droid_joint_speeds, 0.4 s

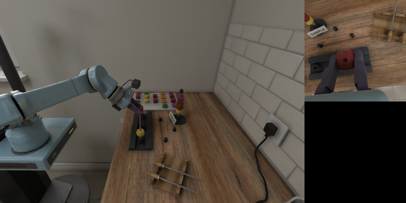R joints 65 65 103 114 98 -75 83, 619 -78 181, 74 0 -67, 0 -100 0, 28. Torso joints 497. Camera 669 -560 503, 0 87 -50, 100 0 1

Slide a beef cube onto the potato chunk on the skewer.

[-0.04, 0.25, -0.20, 0.19, -0.40, -0.01, 0.22, 0.68, 0.000]
